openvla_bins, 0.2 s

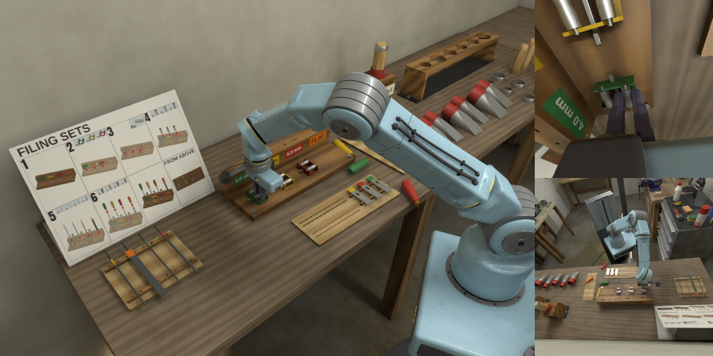R -23 37 1170, 1 77 63, 64 48 -60, 11. Camera 819, -1 -77 -63

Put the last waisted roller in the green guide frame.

128 129 129 128 128 128 0
